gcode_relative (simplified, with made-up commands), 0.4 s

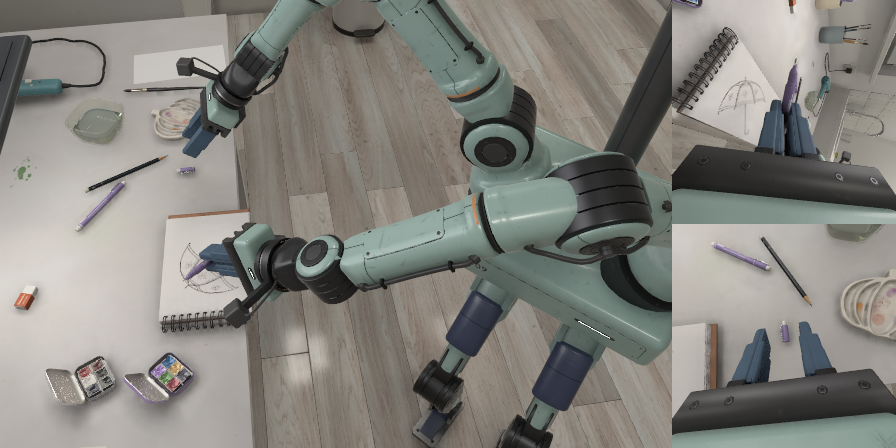R 140 -669 75, 47 -44 -77, -69 -73 0, 36. L 341 -403 149, 10 -86 -50, -15 -51 85, 9. Camera 635 35 846, -50 -37 -78, -59 80 0

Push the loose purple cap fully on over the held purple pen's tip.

T1 G91 G1 X5.0 Y-4.0 Z-12.6 A0.0 B0.0 C-0.5 S31.1
T2 G91 G1 X0.0 Y0.0 Z0.0 A0.0 B0.0 C0.0 S0.0
